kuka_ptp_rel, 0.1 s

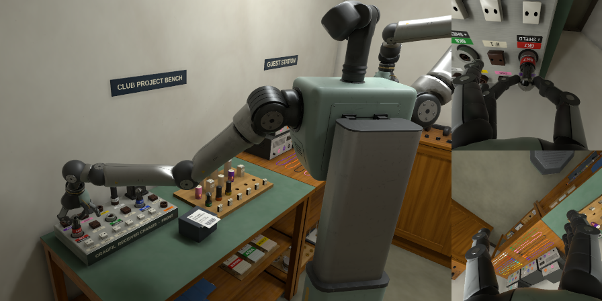R joints -9 138 24 120 -69 44 53, 415 -337 501, 0 0 -100, 0 100 0, 126, tips 0 -75 145, 23 74 147, 0 74 147, -23 74 147. L joints 18 36 85 59 -2 -85 -135, 248 871 128, 27 19 -94, -64 77 -3, 21, tips 0 20 143, 23 -78 145, 0 -19 145, -23 -77 145. Torso joints 870. Base. Camera -843 502 845, 91 -15 -38, -14 -99 4

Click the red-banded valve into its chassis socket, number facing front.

L: PTP_REL {A1 -0.02, A2 0.07, A3 0.03, A4 -0.21, A5 -0.02, A6 0.13, A7 -0.01}
L: GRIP(8.1)
L: SET_thumb({thumb_x 0.0, thumb_y 8.7, thumb_z 2.6})
L: SET_middle({middle_x 0.0, middle_y -13.0, middle_z 5.1})
